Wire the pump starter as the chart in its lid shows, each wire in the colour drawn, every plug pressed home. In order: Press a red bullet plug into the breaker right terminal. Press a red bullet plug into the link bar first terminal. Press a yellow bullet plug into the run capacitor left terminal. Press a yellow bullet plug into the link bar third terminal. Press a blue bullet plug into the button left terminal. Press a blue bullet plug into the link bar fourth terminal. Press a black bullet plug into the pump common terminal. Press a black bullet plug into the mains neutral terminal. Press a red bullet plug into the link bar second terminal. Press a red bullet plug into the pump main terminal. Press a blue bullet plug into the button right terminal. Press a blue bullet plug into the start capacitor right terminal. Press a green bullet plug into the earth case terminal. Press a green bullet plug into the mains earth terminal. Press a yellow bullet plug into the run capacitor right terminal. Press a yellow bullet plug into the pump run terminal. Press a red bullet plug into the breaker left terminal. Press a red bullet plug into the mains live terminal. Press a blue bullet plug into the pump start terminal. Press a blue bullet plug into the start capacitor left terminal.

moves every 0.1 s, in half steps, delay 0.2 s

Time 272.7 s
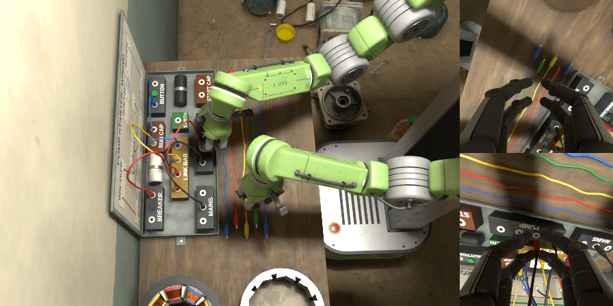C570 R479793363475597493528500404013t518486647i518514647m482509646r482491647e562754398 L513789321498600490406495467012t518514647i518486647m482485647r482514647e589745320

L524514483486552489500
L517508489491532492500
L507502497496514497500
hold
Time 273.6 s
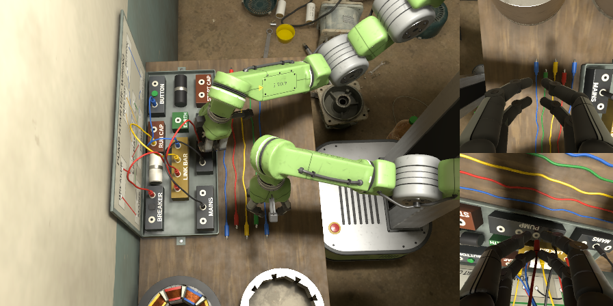C570 R479792363475597493528500404013t518486647i518514647m482509646r482491647e562754398 L517791318500598483400500498012t518514647i518486647m482485647r482514647e592743320

hold
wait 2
R502502502502500500500
R504508503504500501500
R504512501504500501500
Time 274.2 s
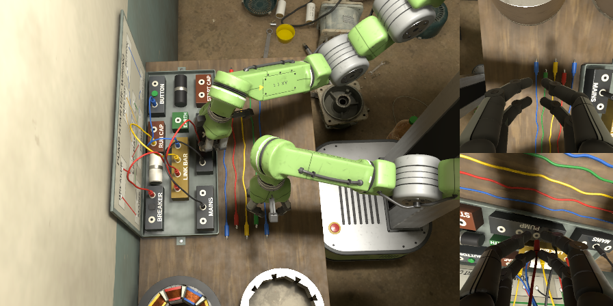C570 R479793363475597493528500404013t518486647i518514647m482509646r482491647e562754398 L517791318500598483400500498012t518514647i518486647m482485647r482514647e592743320

R504512501
R502510500
R502510500
R504514501
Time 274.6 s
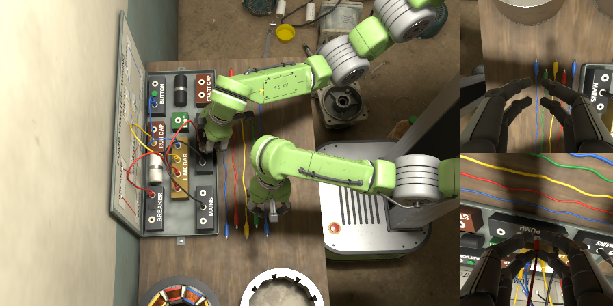C570 R479795363475597495528502404013t518486647i518514647m482509646r482491647e563755398 L517791318500599483400500498012t518514647i518486647m482485647r482514647e592743320

R507516504
hold
hold
hold
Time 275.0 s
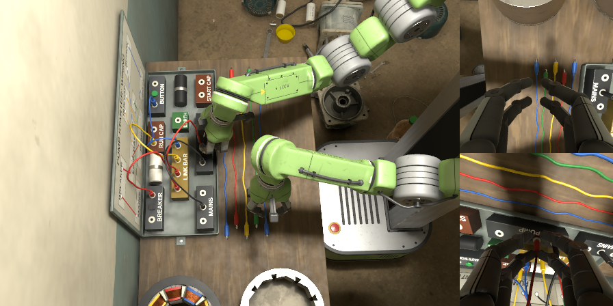C570 R480796363474596494528502404013t518486647i518514647m482508646r482491647e563755398 L517791318500598483400500498012t518514647i518486647m482485647r482514647e592743320

R504518503
R505528503
R509532504
R509534504m500491497
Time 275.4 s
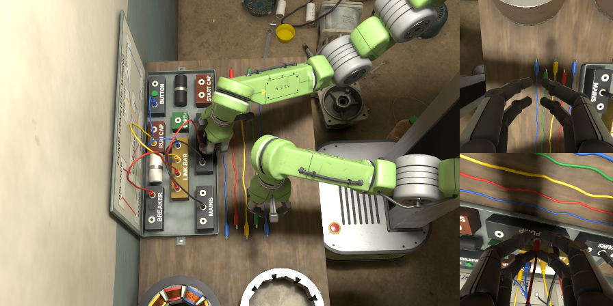C570 R480798363473596494528502404013t518486647i518514647m482508645r482491646e564756399 L517791318500599483400500498012t518514647i518486647m482485647r482514647e592743320

hold
R509532506
hold
hold
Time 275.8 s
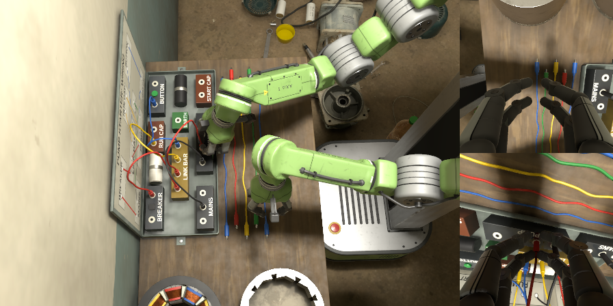C570 R480798363472596494528502404013t518486647i518514647m482508645r482491646e565756399 L517791318500599483400500498012t518514647i518486647m482485647r482514647e592743320

R507520506501500494500m500508502r500494501 L497500504
R505508503501500496500m500509503r500493501 L497502505498498498500
R504492501500500498500m500510503r500493501
R502466500500500502500m500504501 L500498502
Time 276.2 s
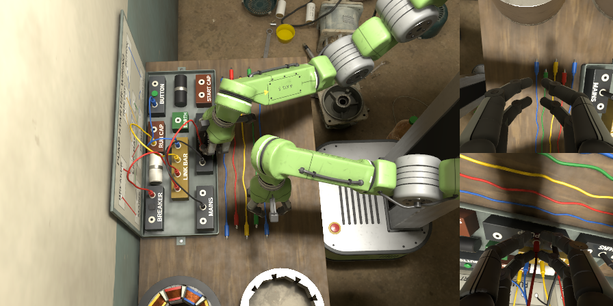C570 R481799363473596494528502404013t518486647i518514647m482513646r482487646e565757399 L517791318501598482400500497012t518514647i518486647m482485647r482514647e591743320

R521450506m500499500r500501500
R542444513
R565440522501498496500
R579444533502494492500
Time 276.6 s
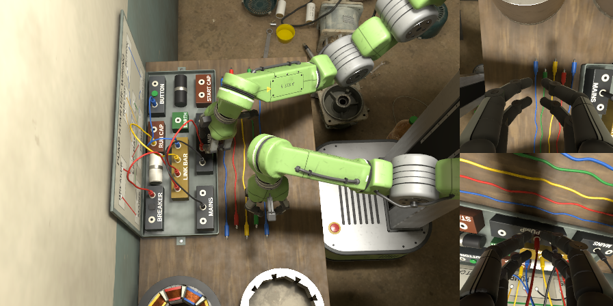C570 R484791364472596494528502404013t518486647i518514647m482516647r482485647e567757400 L516791319501598482400501497012t518514647i518486647m482485647r482514647e591743320

R573460542509486488500
R555480548518478481500
R538496553525468479500
R525506554532462476500
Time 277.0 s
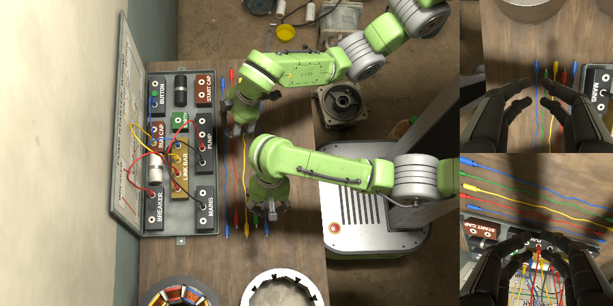C570 R498782372479598497537505407013t518486647i518514647m482515647r482486647e573757403 L517791319501598482400501497012t518514647i518486647m482485647r482514647e591743320

R521510556534458474500
R521510556534458476500
R521510556534458476500
R521512554534458476500
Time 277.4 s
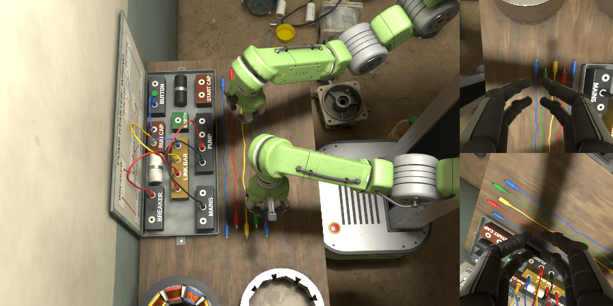C570 R503784384494599516564516424013t518486647i518514647m482515647r482486647e573749404 L516791319501598482400501497012t518514647i518486647m482485647r482514647e591743320

R519512553534458476500
R518514551532458476500
R518520549532458476500
R518528549533458478500
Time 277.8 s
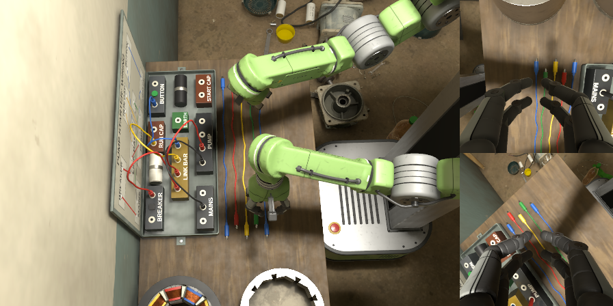C570 R508787397504591541588516456013t518486647i518514647m482515647r482486647e574743404 L516791319501598482400501497012t518514647i518486647m482485647r482514647e591743320

R520540549533458478500
R520550549533458478500
R521556547533458478500
R520554543529462479500
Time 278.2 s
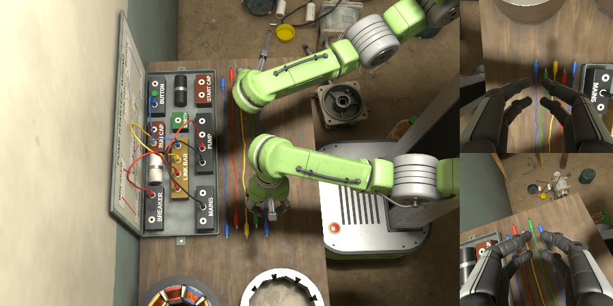C570 R511794407503580560598509484013t518486647i518514647m482515647r482486647e578745404 L516791319501598482400501497012t518514647i518486647m482485647r482514647e591743320

R514536530519476486500
R506512511507490495500
R502500500
hold
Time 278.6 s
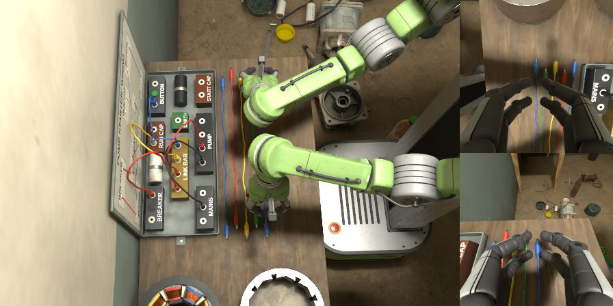C570 R513802414498571571600499503013t518486647i518514647m482515647r482486647e582749406 L516791319501598482400501497012t518514647i518486647m482485647r482514647e591743320

hold
hold
R502516498
R505532495500500502500
R505536495502500502500
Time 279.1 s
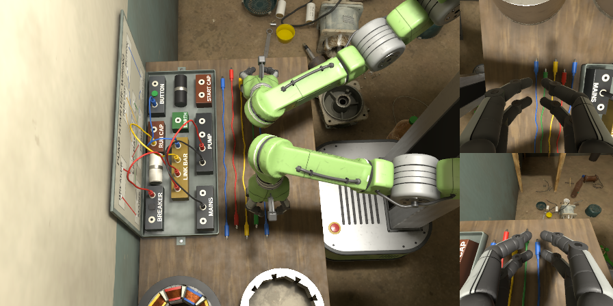C570 R513803413498571571600500503013t518486647i518514647m482515647r482486647e582750405 L516791319501598482400501497012t518514647i518486647m482485647r482514647e591743320

R505528497504498501500
R515516499512492501500
R525506497520486502500
R529502496526484503500
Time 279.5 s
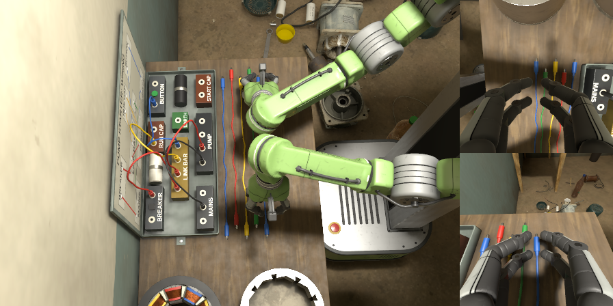C570 R515809412495566575600500507013t518486647i518514647m482515647r482486647e583752405 L516791319501598482400501497012t518514647i518486647m482485647r482514647e591743320

R528500494532484505500
R520502494536488505500
R512504492536492505500
R504508493538496504500
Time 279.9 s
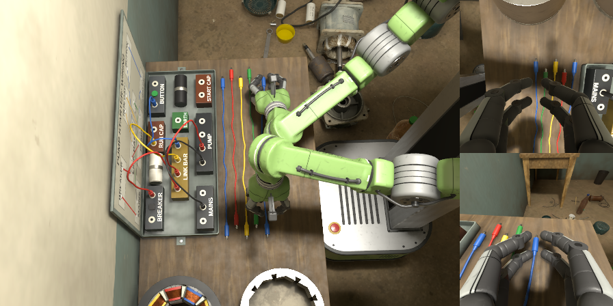C570 R519809412485550586599501516013t518486647i518514647m482515647r482486647e586754403 L517791319501598482400501497012t518514647i518486647m482485647r482514647e591743320

R499510494536498503500
R499506496522500503500
Rm500498499
hold
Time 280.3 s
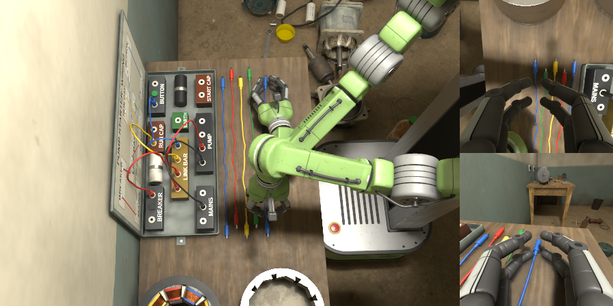C570 R519809410483527595598499518013t518486647i518514647m482516647r482487646e580753396 L516791318501598482400501497012t518514647i518486647m482485647r482514647e591743320

hold
Rm500498499
Rm500498499r500498501
Rm500493500r500507499
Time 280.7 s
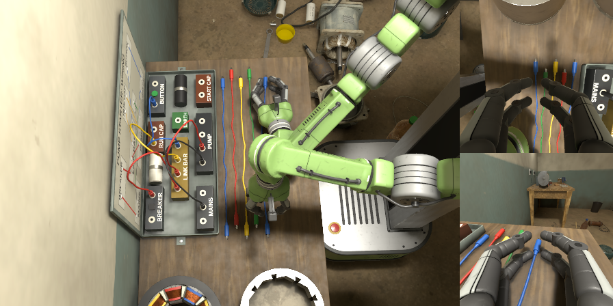C570 R519809410483528595598499518013t518486647i518514647m482515647r482487646e580753396 L517791319501598482400501497012t518514647i518486647m482485647r482514647e591743320

Rm500483495r500517495
Rm500485495r500516494
Rm499491497r499509496
Rm498491497r498508497
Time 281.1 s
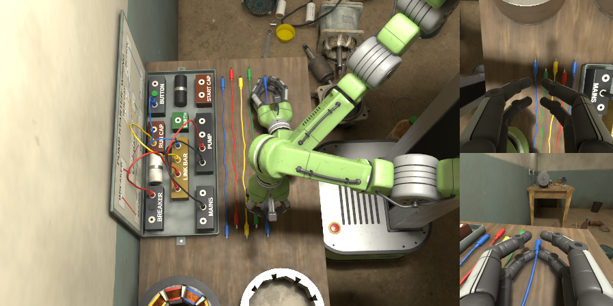C570 R519809410482528595598499518013t518486647i518514647m482509646r482492646e580753396 L516791318501598482400501497012t518514647i518486647m482485647r482514647e591743320

Rm498492497r497508497
Rm498492497r497508497
Rm498493497r497508497
Rm497493497r496507497
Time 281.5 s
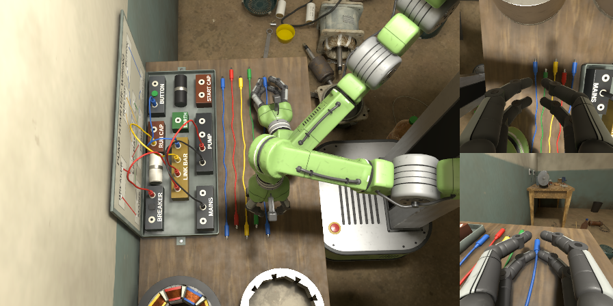C570 R519809410483528595598499518013t518486647i518514647m482509646r482491646e580753396 L517791318501598482400501497012t518514647i518486647m482485647r482514647e591743320

Rm497493497r496507497
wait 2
R504486503
R504470503496502499500
R500466502478504499500r500508497
R498472502460506498500r500510496
R496474501450506496500r500511496
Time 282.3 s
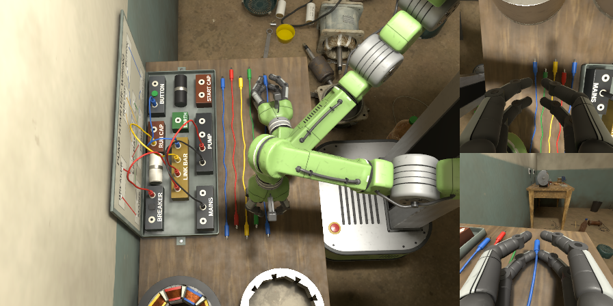C570 R519804410484538591599500517013t518486647i518514647m482509646r482491646e582752398 L516791318501598482400501497012t518514647i518486647m482485647r482514647e591743320

R496476501448506495500r500512495
R494476499448506495500r500512495
R494478499450508494500r500512495 L500502498496500501500
R496480499448508493500 L502514492478500499500
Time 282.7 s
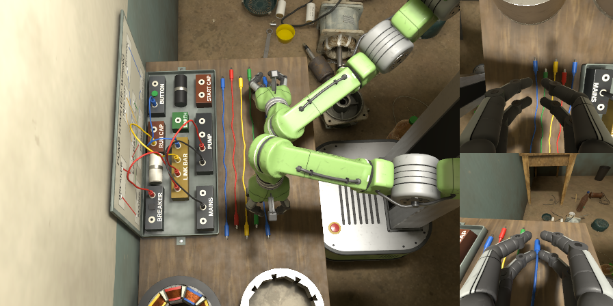C570 R518801409490569571599502512013t518486647i518514647m482510646r482493646e588750406 L517791319501598482400501497012t518514647i518486647m482485647r482514647e591743320

R496482499448506495500 L503526484457500499500
R496482501448506495500 L504532480447502499500
R498482502448508495500 L504534480445502499500
R498484500448508495500 L504534482445502501500
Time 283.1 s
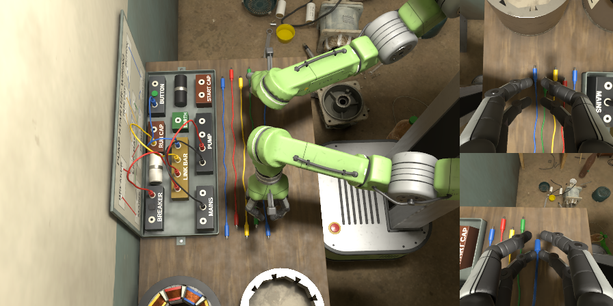C570 R517798408496589545600502507013t518486647i518514647m482510647r482493646e590749411 L517796315502591458400501497012t518514647i518486647m482485647r482514647e590744322

R496484497452506496500 L504532482447502501500
R498490498470504498500 L502520488467500499500
L501506494488500499500
L502500498
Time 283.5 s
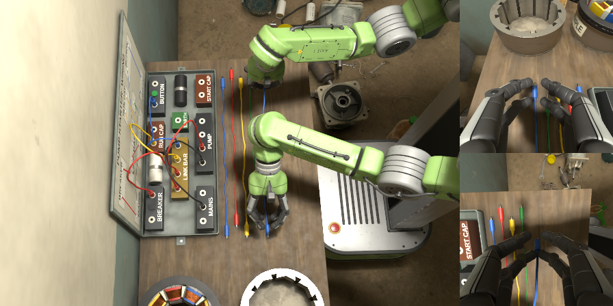C570 R516795407499599514600500502013t518486647i518514647m482510647r482493646e591749414 L517801311502571430400500498012t518514647i518486647m482485647r482514647e587747326

hold
R502498500500500500500
hold
L504508501
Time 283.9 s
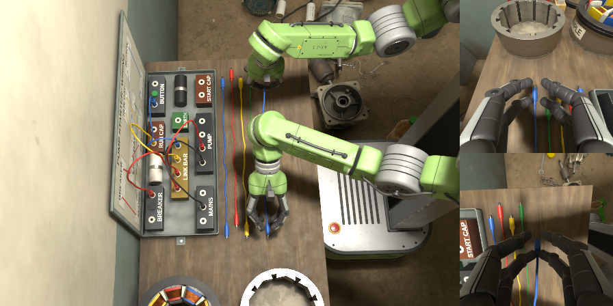C570 R517795407500599514600500502013t518486647i518514647m482510647r482493646e591749414 L517802310502571429400500498012t518514647i518486647m482485647r482514647e587747326

L510522500502496500500
L513532499500496502500
L508532500498498502500
L510524502492504500500
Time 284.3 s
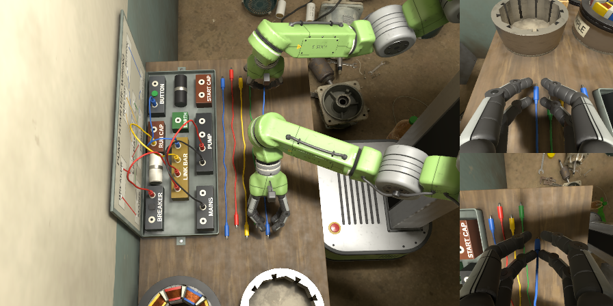C570 R516795407500599514600500502013t518486647i518514647m482510647r482493646e590749414 L519807310503571429400500496012t518514647i518486647m482485647r482514647e587749326

L518510504484514501500
L525502505475520501500
L527500508471520502500
L523502507467516501500
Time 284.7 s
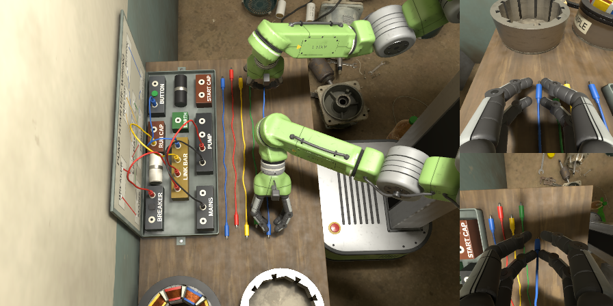C570 R516795407500599514600500502013t518486647i518514647m482510647r482493646e590749414 L521809311496563422400499504012t518514647i518486647m482485647r482514647e590751326

L515504507465512503500
L505506507463506502500
L500508508463502502500
L499506506471502502500
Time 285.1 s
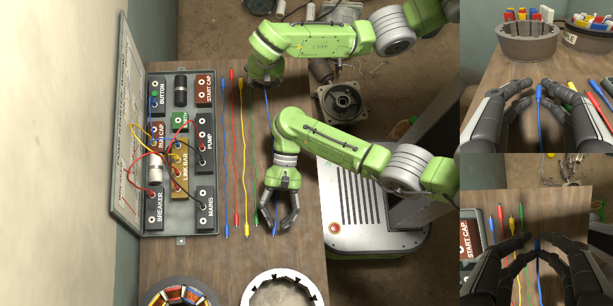C570 R517795407500599514600500502013t518486647i518514647m482510647r482493646e590749414 L524809312488541409401500513012t518514647i518486647m482485647r482514647e590752329

L502504502485500501500
hold
L502502498
Lm500501499r500502500
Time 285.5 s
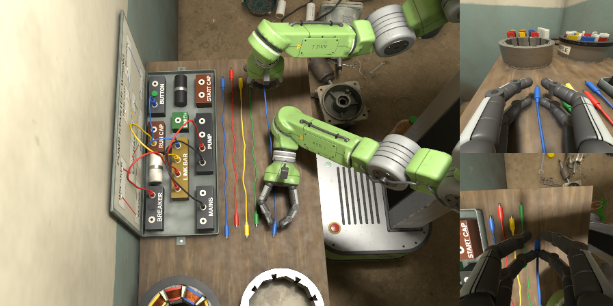C570 R516795408500599514600500502013t518486647i518514647m482510647r482493646e590749414 L523809313487528405401501514012t518514647i518486647m482485647r482513646e585753333

Lm500514495r500486496
Lm500517494r500483495
Lm500512496r500486495
Lm499509497r498491497
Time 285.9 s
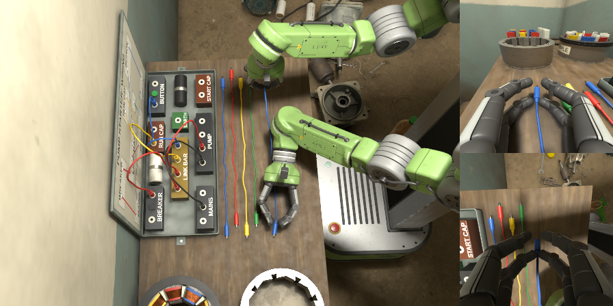C570 R516795407500599514600500502013t518486647i518514647m482510647r482493646e590749414 L523809313487528405401501514012t518514647i518486647m482491645r482509646e585753334

Lm499510497r498492497
Lm499510497r497492497
hold
hold
hold
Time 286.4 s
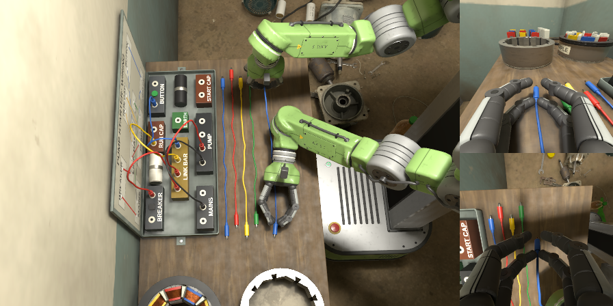C570 R516795408500599514600500502013t518486647i518514647m482510647r482493646e590749414 L523809313487528405401501514012t518514647i518486647m482491646r482509646e585753334

hold
L503486496
R500496500500502502500 L502470498504498501500
R495488505495522505500 L496460511516488512500
R490478510490542508500 L488456526528476520500
R485472515488552510500 L485454534535468526500
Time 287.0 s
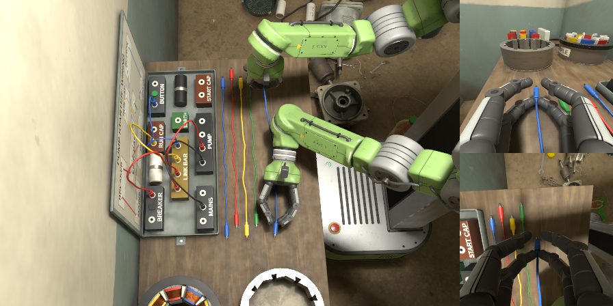C570 R516795408499599512600501496013t518486647i518514647m482510647r482493646e590749415 L523804314489532406401497510012t518514647i518486647m482492646r482509646e586751332

R483472515488554510500 L485456534537468526500
R483472515488554510500 L487458532537468526500
R483472511489554512500 L489458532537468526500
R483476511489554512500 L489460534537468526500e486468499
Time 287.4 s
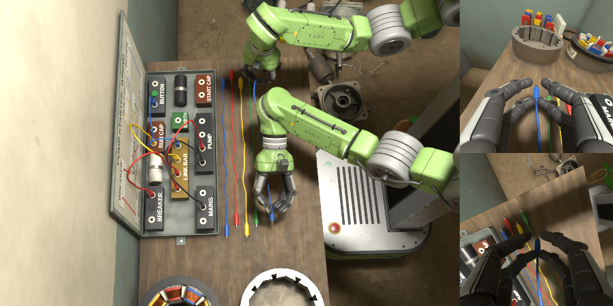C570 R512789411495600504591506458013t518486647i518514647m482510647r482493646e588750415 L520796321501555417403479485012t518514647i518486647m482492646r482509646e583745333

R481480510488552510500 L485464540537468526500e485464501
R477484512488552510500 L481470551537468526500e481464504
R475488513490554510500e489508502 L477476563538468524500e480474506
R473488513489554512500e496500501 L473482568538468524500e480484508
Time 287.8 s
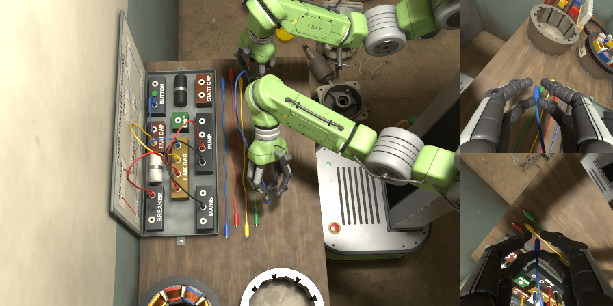C570 R507785413487599499563507423013t518486647i518514647m482510647r482493646e586752416 L516789333506579439417469453012t518514647i518486647m482492646r482509646e580738333

R473486511487554512500e500494502 L470482573537468526500e482492506
R474488509487552512500e500494502 L472484574537470526500e486502507
R468488506490550510500 L474486576539470527500
R450490504492542509500 L472486576539468527500
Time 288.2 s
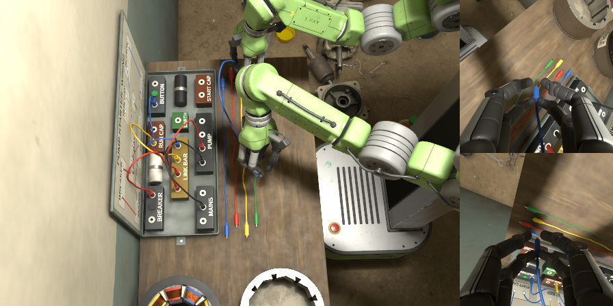C570 R501783415480598497533504406013t518486647i518514647m482510647r482493646e585751417 L511786347502591460434471431012t518514647i518486647m482492646r482509646e576736335

R429492499492530507500 L472488576539468527500
R405496494495516505500 L469488577539470527500
R388500489500506502500 L469488577537470528500
R380500487 L471486580537468528500
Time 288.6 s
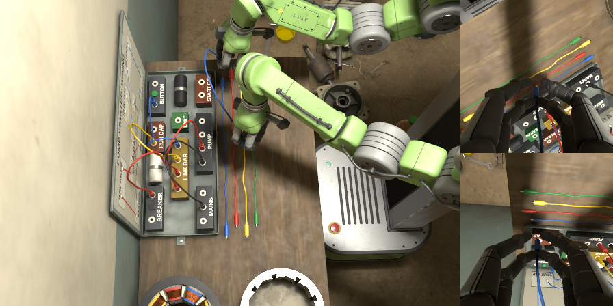C570 R483781415475597497510500401013t518486647i518514647m482510647r482493646e573750417 L503784366488599489460485410012t518514647i518486647m482492646r482509646e575743336

R380500487500500502500 L474488574537470526500
R384508486 L484492548525482518500e506516501
R391518485
R413534488
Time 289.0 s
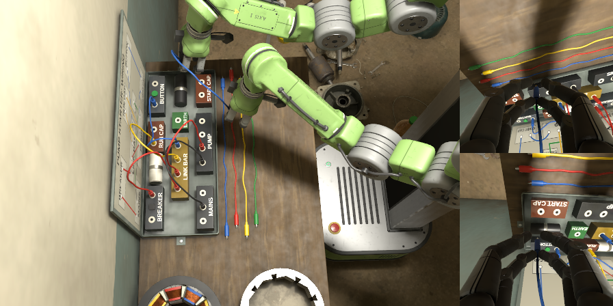C570 R461783413476597498510500400013t518486647i518514647m482510647r482493646e551742416 L498782379475597505477499403012t518514647i518486647m482492646r482509646e575749338

R439544491
R469540493
R486524497
hold
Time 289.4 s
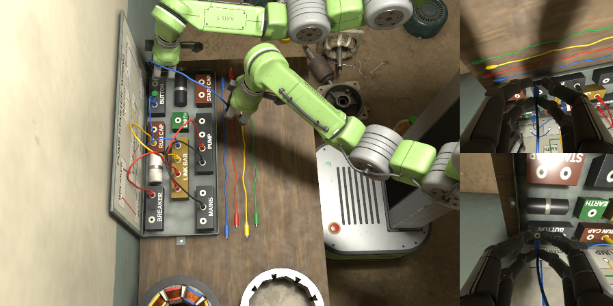C570 R446791411475597497510500400013t518486647i518514647m482510647r482493646e539735415 L498782379474596505477499403012t518514647i518486647m482492646r482509646e575749338

hold
R504500499
hold
hold
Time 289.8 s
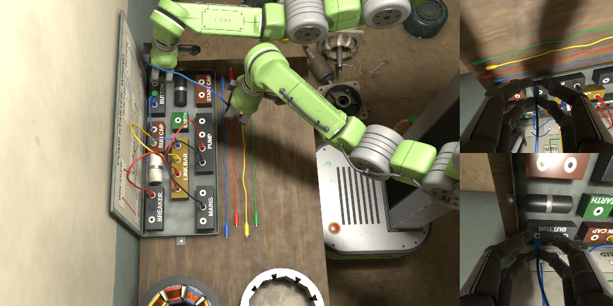C570 R445792412474597497510500400013t518486647i518514647m482510647r482493646e539735415 L498782379474596505477499403012t518514647i518486647m482492646r482509646e575749338

hold
R503498496
L503498496
hold
hold
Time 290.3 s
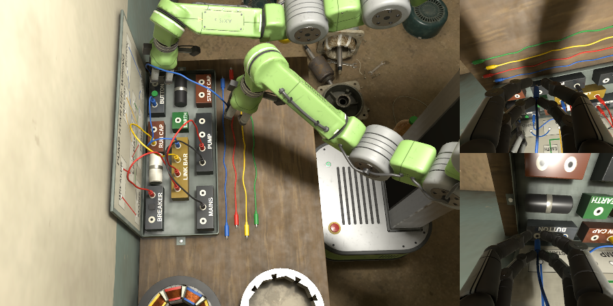C570 R445792411474597497510500401013t518486647i518514647m482510647r482493646e539735415 L498782379474596505477499403012t518514647i518486647m482492646r482509646e575749338

hold
R502502498
R500504498
R500508500
R502510500
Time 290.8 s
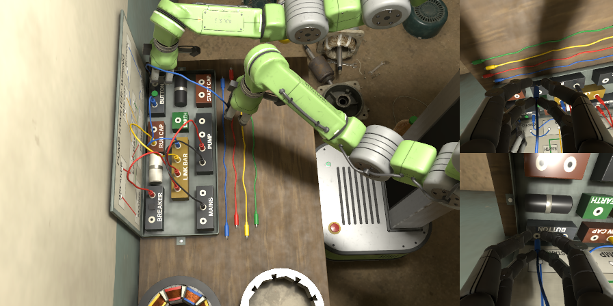C570 R445793411474597497510500401013t518486647i518514647m482510647r482493646e539735415 L498782379474596505477499403012t518514647i518486647m482492646r482509646e575749337

R504512499
R504510499
R506512499
R508516500
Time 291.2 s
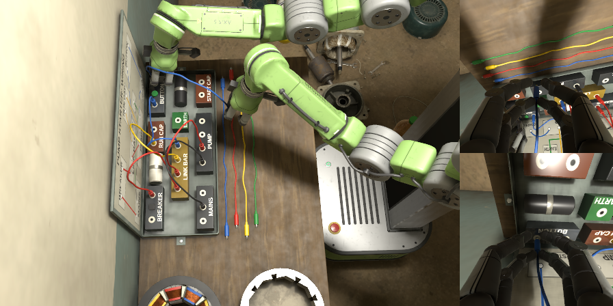C570 R445795411474597497510500401013t518486647i518514647m482511647r482493646e539735415 L498782379474596505477499403012t518514647i518486647m482492646r482509646e575749338

hold
R506512499
hold
hold
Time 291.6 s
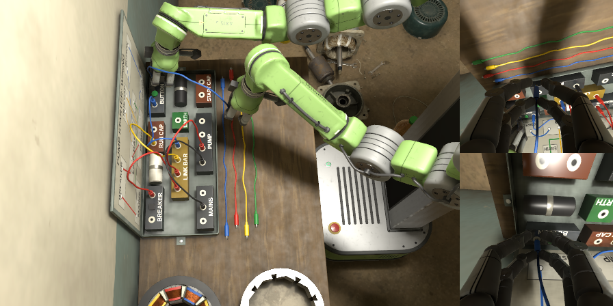C570 R445796411473596497510500401013t518486647i518514647m482511646r482494645e539736415 L498782379474596505477499403012t518514647i518486647m482492646r482509646e575749338

R508520502
R510528502
R510534502
R512538501r500509497
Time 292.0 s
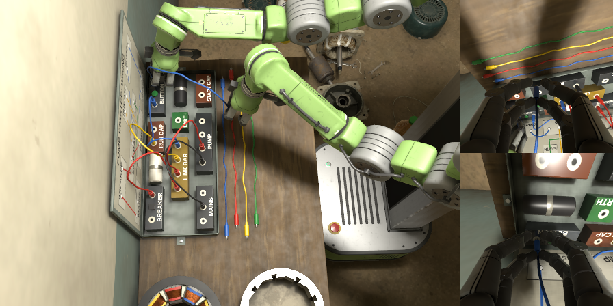C570 R445796411473596497510500401013t518486647i518514647m482512646r482494645e540737415 L498782379474596505477499403012t518514647i518486647m482492646r482509646e575749338

R510538500r500509497
hold
hold
hold
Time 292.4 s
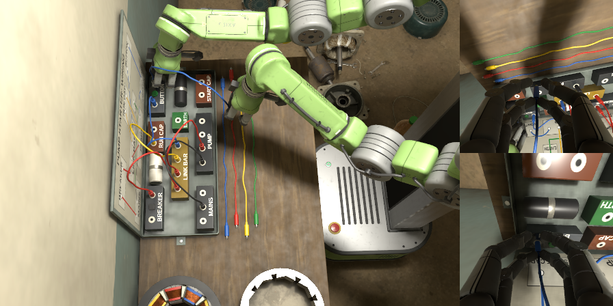C570 R446798412471596497510500401013t518486647i518514647m482512646r482495644e540737415 L498782379474596505477499403012t518514647i518486647m482492646r482509646e575749338

R508518500501500496500m500503501r500489503
R508506500r500487503
R506490499500500498500m500504501r500487503
R504464501502500502500r500494501 L502498500
